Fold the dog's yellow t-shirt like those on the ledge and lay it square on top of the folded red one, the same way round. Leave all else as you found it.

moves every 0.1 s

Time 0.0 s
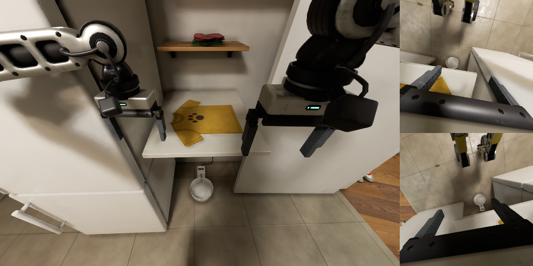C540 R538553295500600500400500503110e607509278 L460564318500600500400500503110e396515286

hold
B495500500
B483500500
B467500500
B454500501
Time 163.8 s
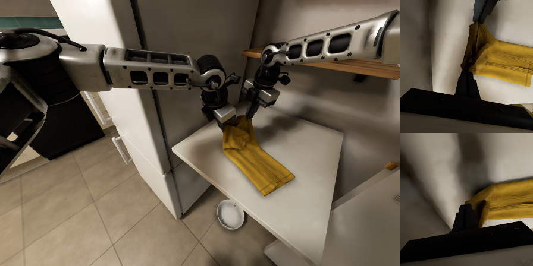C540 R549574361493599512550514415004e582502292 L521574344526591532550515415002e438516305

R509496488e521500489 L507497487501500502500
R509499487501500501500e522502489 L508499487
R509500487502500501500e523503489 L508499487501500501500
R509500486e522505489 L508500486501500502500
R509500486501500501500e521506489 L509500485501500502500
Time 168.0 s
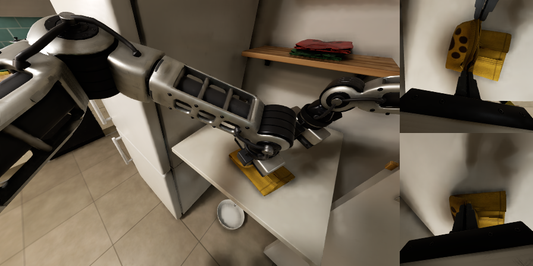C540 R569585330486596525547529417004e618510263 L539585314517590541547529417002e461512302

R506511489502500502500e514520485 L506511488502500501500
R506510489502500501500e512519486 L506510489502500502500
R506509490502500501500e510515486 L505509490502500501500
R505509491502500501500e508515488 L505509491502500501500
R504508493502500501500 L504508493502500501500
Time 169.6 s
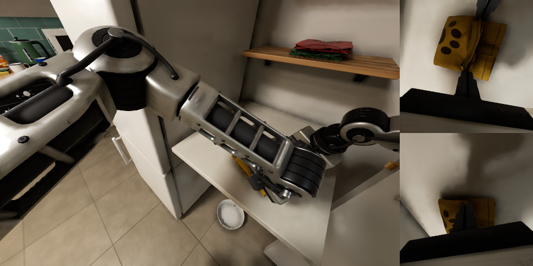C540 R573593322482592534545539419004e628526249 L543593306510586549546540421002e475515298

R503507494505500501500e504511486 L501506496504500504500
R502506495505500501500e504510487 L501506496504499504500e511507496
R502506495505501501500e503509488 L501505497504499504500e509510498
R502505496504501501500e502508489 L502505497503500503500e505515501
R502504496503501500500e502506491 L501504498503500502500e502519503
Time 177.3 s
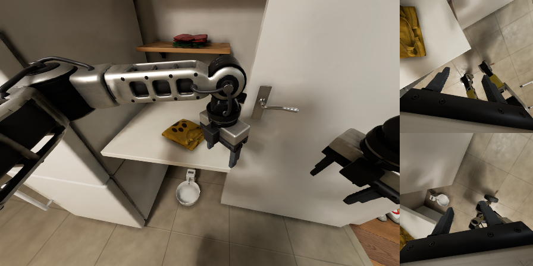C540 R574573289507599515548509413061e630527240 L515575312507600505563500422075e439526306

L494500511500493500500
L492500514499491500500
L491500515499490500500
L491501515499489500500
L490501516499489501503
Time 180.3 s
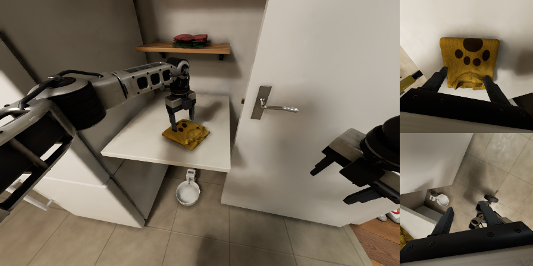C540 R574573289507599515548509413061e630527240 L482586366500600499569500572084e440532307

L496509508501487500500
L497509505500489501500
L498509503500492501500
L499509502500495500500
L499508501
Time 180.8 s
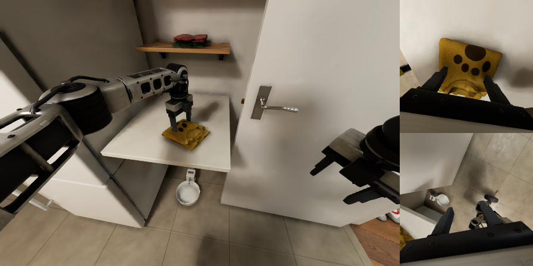C540 R574573289507599515548509413061e630527240 L481591368500600500554500584084e443534307

L500508501
L500508501
L500508500500500500500
L499507500
L499507500
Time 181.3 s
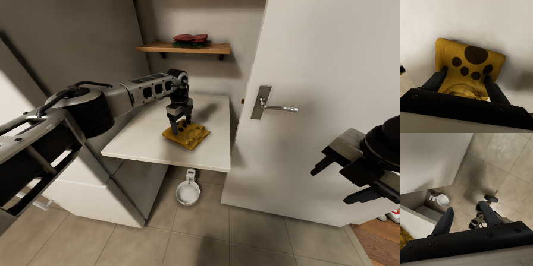C540 R574573289507599515548509413061e630527240 L480595369500600500554500584084e443537307

L500506501500499500500
L500506500
L500505500
L500503500
hold
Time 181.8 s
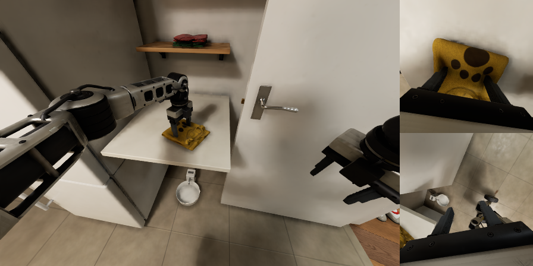C540 R574573289507599515548509413061e630527240 L480598369500600500553500585084e444538307

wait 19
L500501500
hold
L500501500
L500501500
L500502500
hold
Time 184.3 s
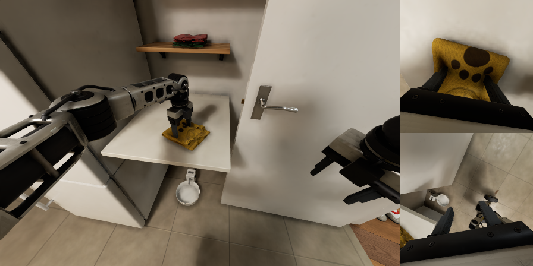C540 R574573289507599515548509413061e630527240 L480599369500600500553500585084e444538307

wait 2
L500501500
hold
L500501499500502500500
L500501498500504500500
L499501498500506500500
L499501497500507500500
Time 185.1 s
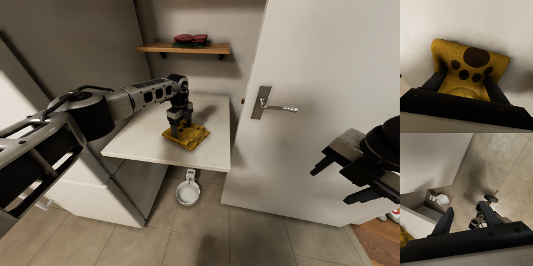C540 R574573289507599515548509413061e630527240 L480599368500600500558500581084e443538307

L500501496500507500500
L500501496500508500500
L499501497500509500500
L499501496500509500500
L499501496500510500500
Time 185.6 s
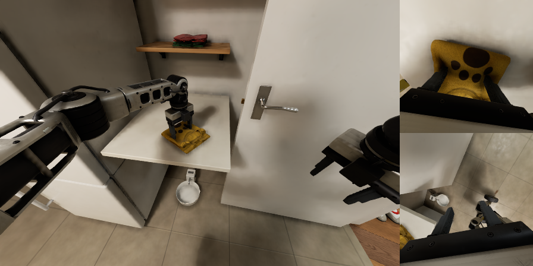C540 R574573289507599515548509413061e630527240 L480599366500600500570500571084e439538307

L499501496500510500500
L500502495500510500500
L500501495500511500500
L499501495499511500500
L499501495499511500500
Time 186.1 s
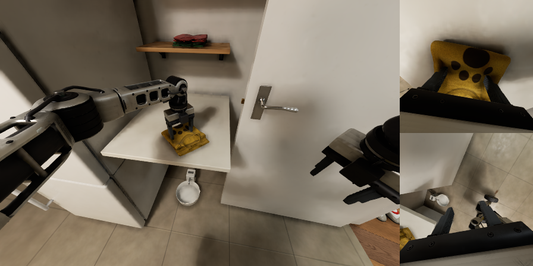C540 R574573289507599515548509413061e630527240 L480600364500600500583500556084e436538306

L499502495500512500500
L499501495500512500500
L499501494500511500500
L499501494500511500500
L499501495500512500500
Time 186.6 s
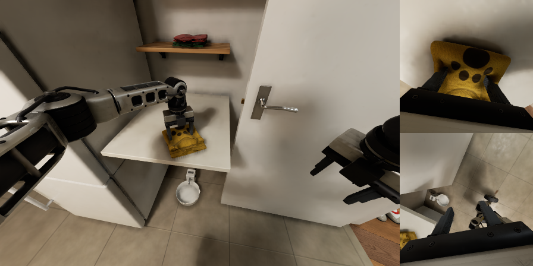C540 R574573289507599515548509413061e630527240 L479600361500600500593500536084e432538306

L499501495500512500500
L499501495499511500500
L499501495499511500500
L500502495500511500500
L500501495500511500500
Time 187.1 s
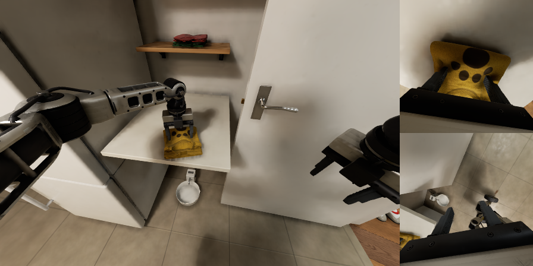C540 R574573289507599515548509413061e630527240 L479600358500600500599500515084e430538305

L499501495500510500500
L499501496500509500500
L499502496499509500500
L499501496499509500500
L499501496500508500500
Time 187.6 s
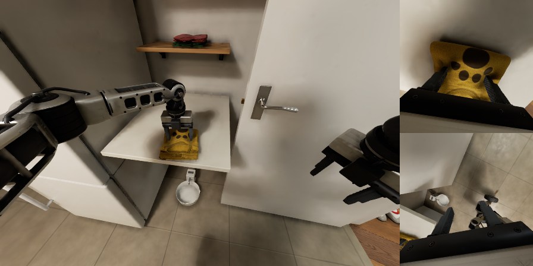C540 R574573289507599515548509413061e630527240 L479600356500600500600500496084e428538305

L499502496500507500500
L500502497500507500500
L500501497500506500500
L499501498499504500500
hold
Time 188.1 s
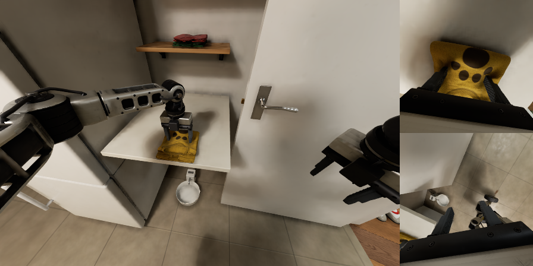C540 R574573289507599515548509413061e630527240 L478600354500600500599500485084e426538305

hold
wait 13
R498501501500499501500
R495502501500498502500
R491503502500496503500
R486504504499494504500
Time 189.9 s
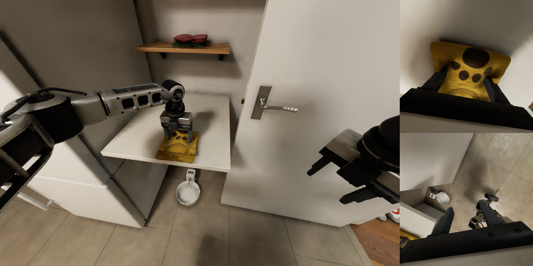C540 R572574289504599515551511415061e630527241 L478600354500600500599499484084e426538305

R482505505499492506500
R478506505499491508500
R473506505500489510500
R469507505500488512500
R465507505500487513500
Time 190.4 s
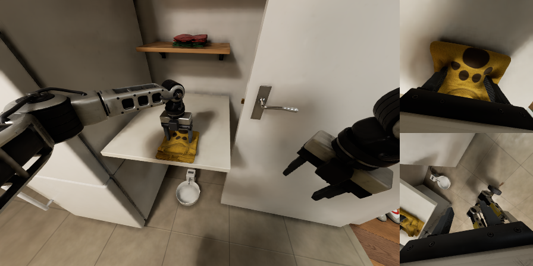C540 R559577292485598512564519425061e628525247 L478600354500600500599499484084e426538305

R461506504501486515500
R458505504501486517500
R455504503501486518500e493497519
R452502503502486519500
R451499503504488521500
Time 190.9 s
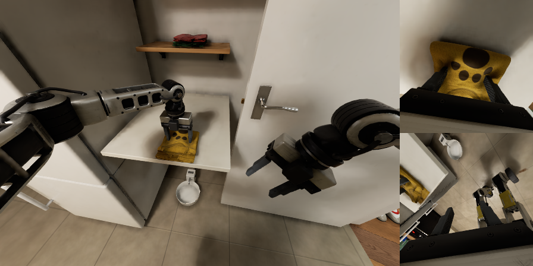C540 R535580294453588506572542445061e625525258 L478600354500600500599500484084e426538305

R450498502505489523500e490505521
R450495503505490523500e489504523
R451493504506492524500e488509523 L500502500
R452491505507495524500e487513523
R455489507507498524500e486513523
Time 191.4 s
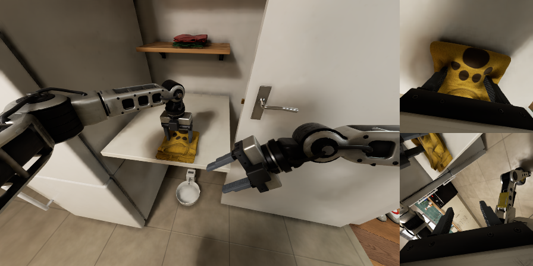C540 R508577296419559503554575462061e618529271 L478600354500600500599500484084e426538305

R458488509508500524500e485515522
R463489512509504523500e484517522
R467490513509507522500e483520520 Le501503500
R471490515509509521500e483523518
R477493518509512518500e480522517
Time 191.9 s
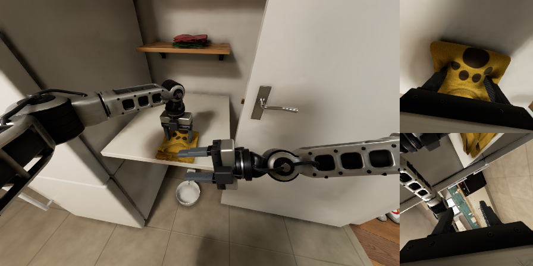C540 R488571302403519517515595474061e609539282 L479600354500600500599500484084e426539305

R482496519508515516500e481523515
R486499519507517513500
R491504519506519510500
R495506518506520508500
R499509516505520506500
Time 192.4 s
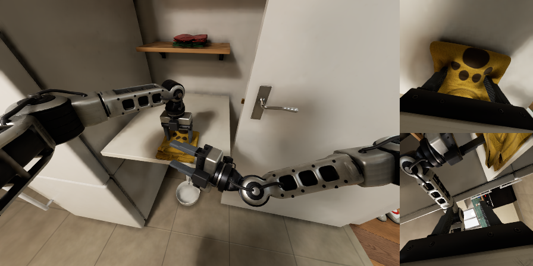C540 R481571312413493548486598488061e597552289 L479600354500600500599500484084e426539305

R502511514504521504500e479524505
R505514511503521501500e478522504
R507516508502520499500e479522502
R509517506501519498500e480522500
R509517504501519496500e481520499
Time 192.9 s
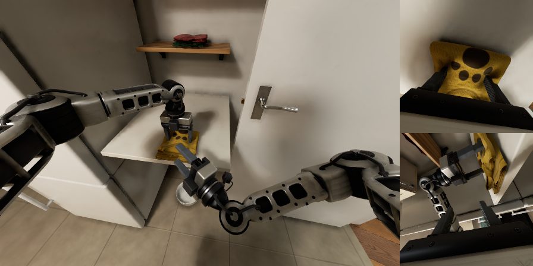C540 R483579318437489577482598500061e586565291 L479600354500600500599500484084e426539305

R510517501500517495500e482519497
R510516499499516495500e484517497
R510515497499514495500e485515497
R509513496499512495500e487513496
R508512496498511495500e488512496
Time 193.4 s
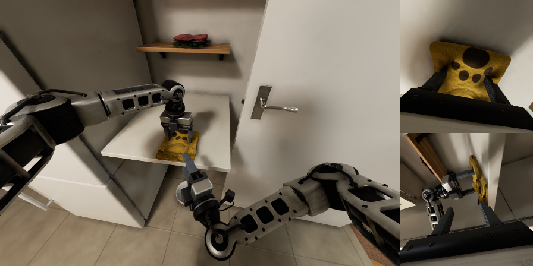C540 R489588317460495592492600502061e577574289 L479600354500600500599500484084e426539305

R507510496498510495500e489510497
R506508496499507496500e492507497
R505507496499505497500e494505497
R503504497499504498500
R502502499
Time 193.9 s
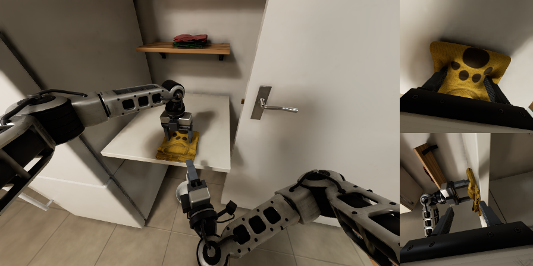C540 R492592315472500596500600500061e573578287 L478600354500600500599500484084e426539305

R501501500
hold
hold
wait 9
R498501502500501500500
R497501505500502500503
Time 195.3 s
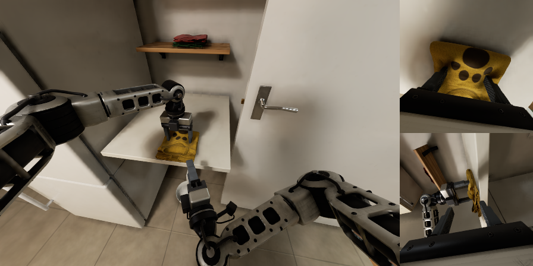C540 R492593315473500596500600500061e572578287 L478600354500600500599500484084e426539305

R496502507500503500500
R495502508500503500500
R495502509499503500500
R495502509499504500503
R495503509500504500500
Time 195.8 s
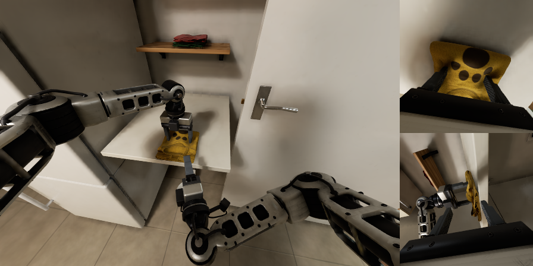C540 R489594319479500598500600500067e568580287 L478600354500600500599500484084e426539305

R495503509500504499500
R495502509500503500500
R495502508500503500503
R496502507500503500500
R497502506500502500500
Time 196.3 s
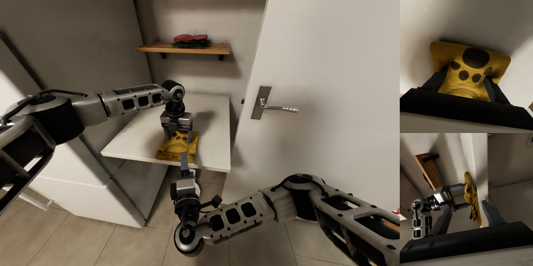C540 R487595324486500599500600500070e563581287 L479600354500600500599500484084e426539305

R498501503
hold
hold
hold
L500502499
L500502497
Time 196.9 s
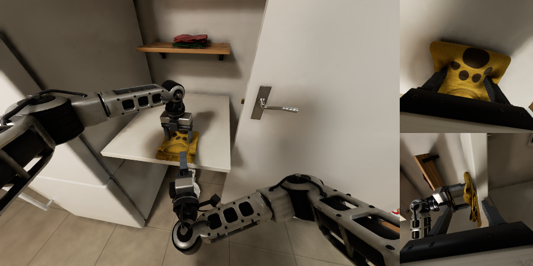C540 R486595325486500599500600500070e562581287 L479600354500600500599499484084e426539304

L499502496
L499502495
L499502494
L499502493
L498502493
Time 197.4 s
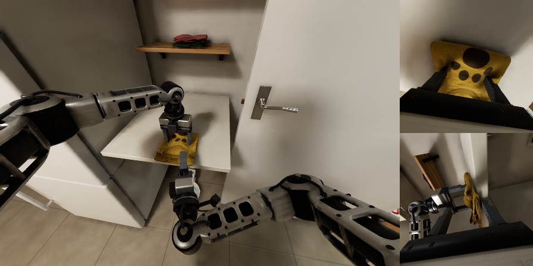C540 R486595325486500599500600500070e562581287 L478600351500600500599499484084e424539304

L499502492
L499502493
L499502493
L499503494
L499502495
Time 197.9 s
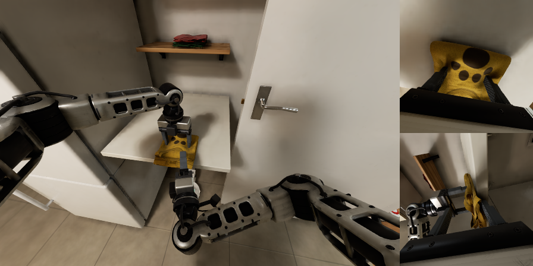C540 R486595325486500599500600500070e562581287 L478600348501600500599500484084e421539303

L499502496
hold
hold
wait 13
R500498501
R500497501 L499502499
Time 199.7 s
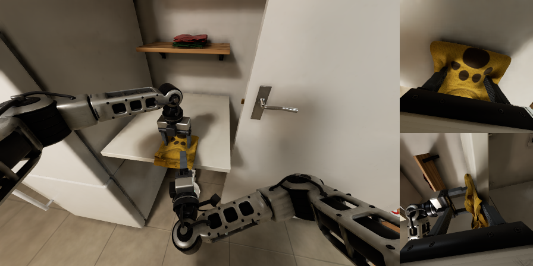C540 R486595325486500599500600500070e562581287 L478600347500600500599500484084e421539303

R500497500
R500497500 L500502498
L500502498
L499502498
L499502497
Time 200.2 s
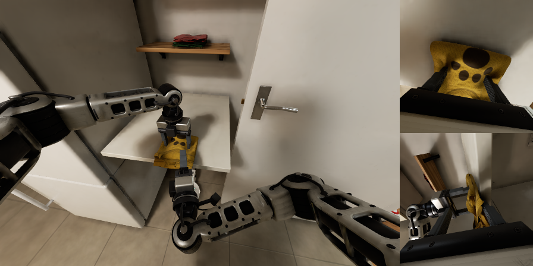C540 R486594325486500599500600500070e563581287 L477600346500600500599500484084e420539303

L499502497
L499502496
L499502496
L499502495
L499502495
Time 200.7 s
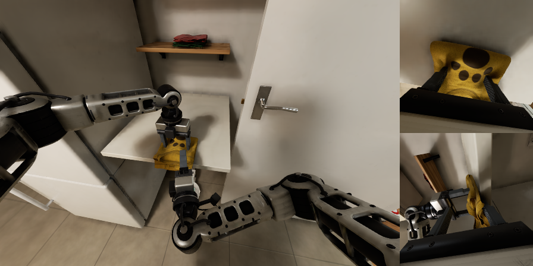C540 R486594325486500599500600500070e563581287 L477600344500600500599500484084e419539302

L499502494
L499502494
hold
hold
hold
L500502499
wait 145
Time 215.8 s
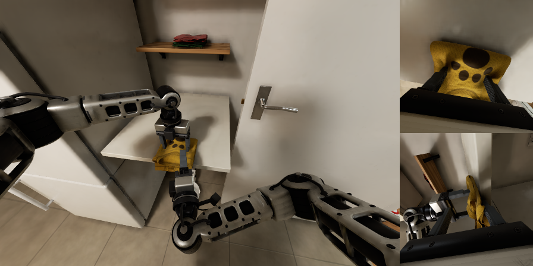C540 R486594325486500599500600500070e563581287 L477600342500600500599500484084e417539302

R500500499503501500500e496499502 L501502500500500500500
R500500498506501501500 L501502501500501500500
R500500497508501502500 L502502502
R500501497509502501500e496509492 L502502502500501500500
R500501497510502501500e497514488 L502502503500502500500
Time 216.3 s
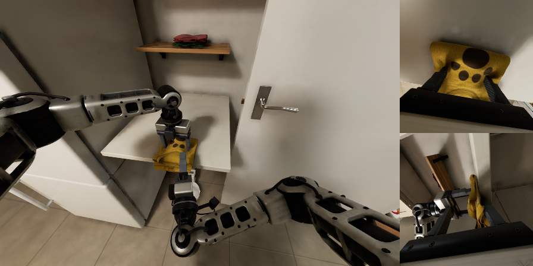C540 R486594324489487599499599513070e560582286 L477600343500600500598500482084e418539302

R500501496511501501500e497515487 L503502504500502500500
R499502496512501501500e496515486 L503502504500502500500
R499502496513502501500e495514485 L503502504500502500500
R500502496513502501500e494513485 L503502504500502500500
R500502496513502501500e494512486 L503502504500502500500
